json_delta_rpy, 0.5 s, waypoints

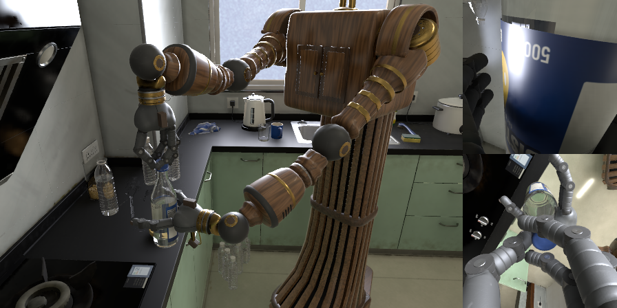R 728 -46 394, -1 1 -100, -100 10 1, 24, tips 0 -16 145, 23 -13 139, 0 26 148, -23 -13 139. L 742 -87 244, 46 -89 0, 89 46 0, 112, tips 0 65 145, 23 -64 147, 0 -64 147, -23 -64 147. Camera 1060 609 714, -60 -70 -39, -76 65 -1

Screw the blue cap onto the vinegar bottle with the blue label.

{"right": {"position": {"x": -0.7, "y": -2.3, "z": 3.5}, "rotation": {"roll": 0.0, "pitch": -0.1, "yaw": -0.2}, "grip": 0.08, "thumb": {"thumb_x": 0.0, "thumb_y": 21.8, "thumb_z": -10.2}, "index": {"index_x": 0.0, "index_y": 0.7, "index_z": 0.0}, "middle": {"middle_x": 0.0, "middle_y": -38.0, "middle_z": -17.0}, "ring": {"ring_x": 0.0, "ring_y": 0.3, "ring_z": 0.0}}, "left": {"position": {"x": -0.8, "y": -2.2, "z": 1.2}, "rotation": {"roll": 0.0, "pitch": -0.1, "yaw": -0.1}, "grip": 0.79, "thumb": {"thumb_x": 0.0, "thumb_y": -5.5, "thumb_z": 0.0}, "index": {"index_x": 0.0, "index_y": 6.8, "index_z": 0.0}, "middle": {"middle_x": 0.0, "middle_y": 6.8, "middle_z": 0.0}, "ring": {"ring_x": 0.0, "ring_y": 6.8, "ring_z": 0.0}}}
